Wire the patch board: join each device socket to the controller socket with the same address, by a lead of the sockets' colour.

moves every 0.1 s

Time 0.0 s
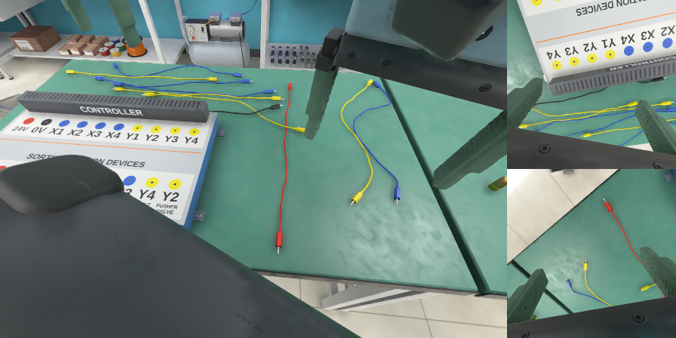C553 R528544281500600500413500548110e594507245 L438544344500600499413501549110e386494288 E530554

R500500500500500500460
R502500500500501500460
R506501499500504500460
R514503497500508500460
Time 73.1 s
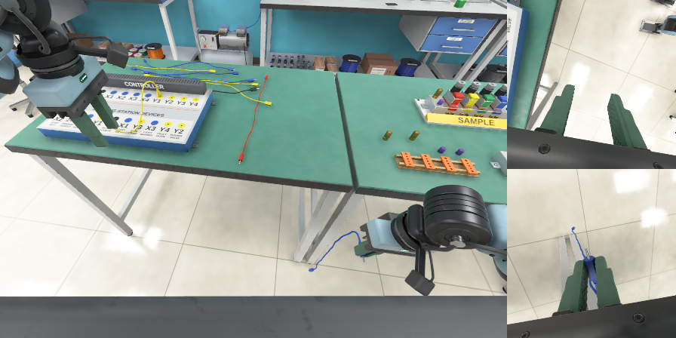C551 R561627289477597508403477502011e640566246 L429576324500600500501500400041e377553276 E500551

R499449502503493506500
R499450502503494506500
R499449502502494507500
R500449502502493507500
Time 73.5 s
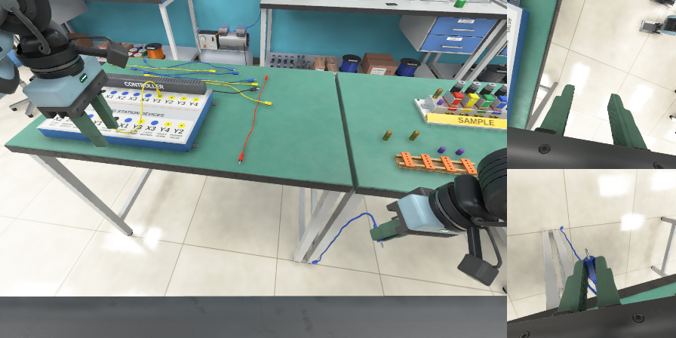C551 R560604289467594509406468492011e643557242 L429576324500600500501500400041e377553276 E500551

R500449502503493507500
R499450502503494507500
R499450502503494506500
R499449502503493506500e501489501
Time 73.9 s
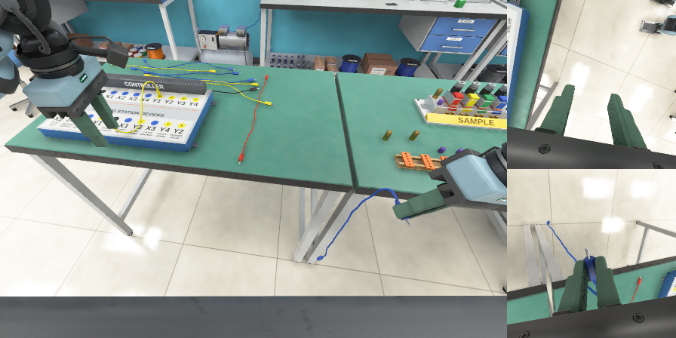C551 R560582290457590510411459481011e644551240 L429576324500600500501500400041e377553276 E500551

R499449502503493507500
R499450502503494507500
R499450502502494506500
R500449502502494506500
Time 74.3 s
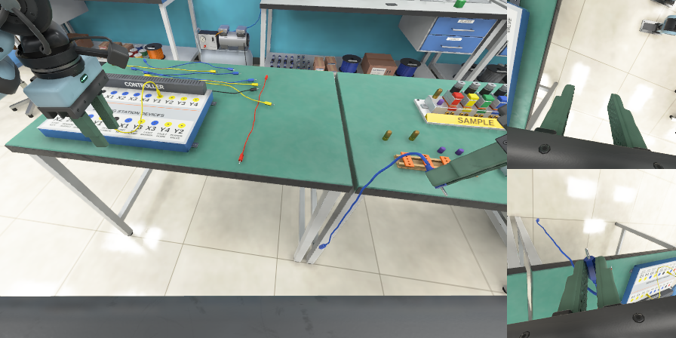C551 R560560291447585509418452470011e643548243 L429576324500600500501500400041e377553276 E500551

R499449502503493507500
R498449502504493507500e492491521
R495449504504494506500e490489526
R491452507505494506500e487490530
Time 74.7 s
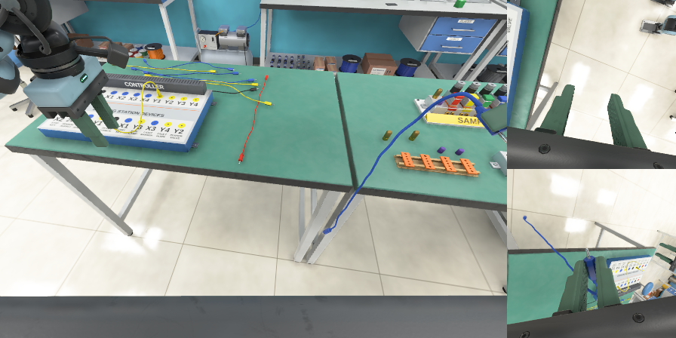C551 R559537292439579507426446460011e640544253 L429576324500600500501500400041e377553276 E500551

R487458510506494506500e485489530
R485462512507496505500
R481468514507497504500
R477473517508497503500
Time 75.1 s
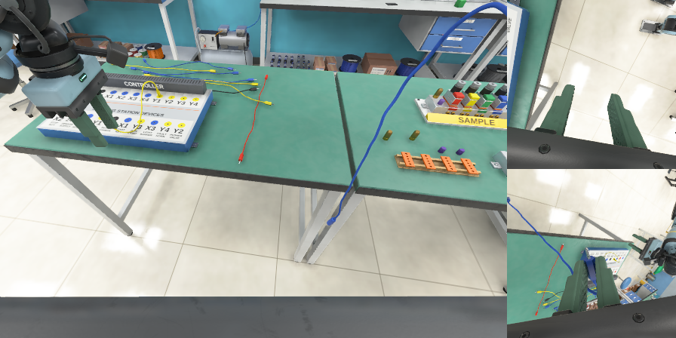C551 R552520296433573510433445449011e632539266 L429575324500600500501500400041e377552276 E500551

R473479520509497502500
R470484522510498502500
R469489523510499501500
R468494523510500501500
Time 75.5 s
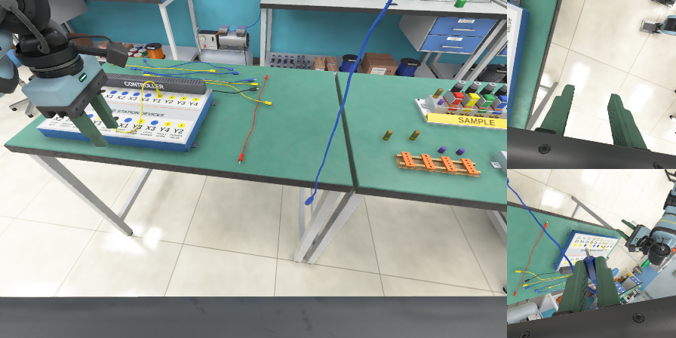C551 R540512305431570517436451440011e622534277 L429575324500600500501500400041e377552276 E500551

R468498523510501500500e484495515
R468500524510501500500e483493514
R468500523510501500500
R468502523509501500500
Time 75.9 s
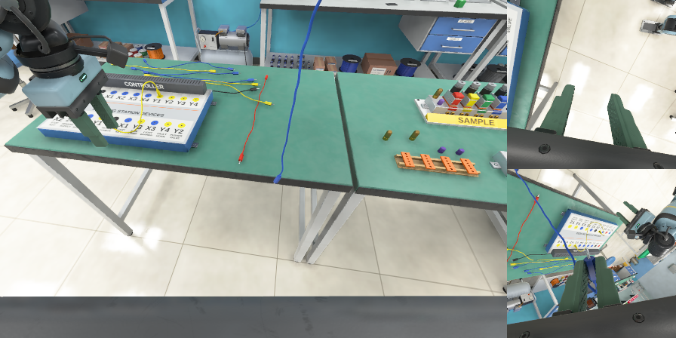C551 R525512315431567528436461434011e614532284 L429575324500600500501500400041e377552276 E500551

R468501523509501500500
R468501523510501500500
R468501523510501500500
R470501522509501500500
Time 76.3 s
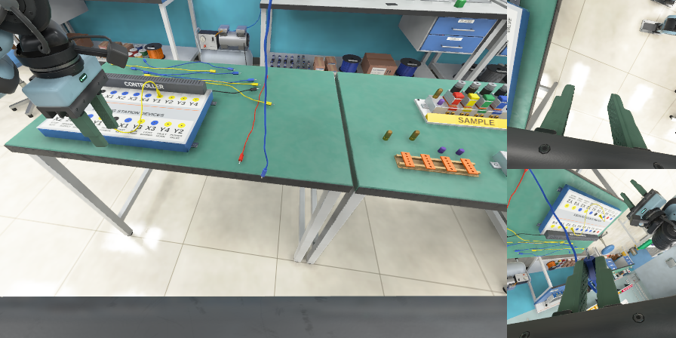C551 R513513324431563536435469431011e604531290 L429575324500600500501500400041e377552276 E500551

R477501517507501500500
R485501512505501500500
R493500505
R498500501
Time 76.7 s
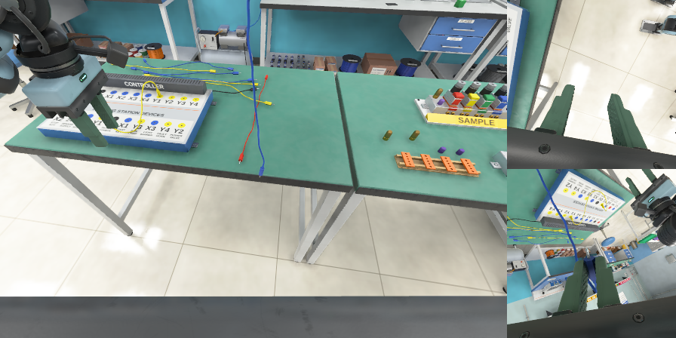C551 R504513331432560543434476429011e599530293 L429575324500600500501500400041e377552276 E500551

hold
R500500500
hold
hold
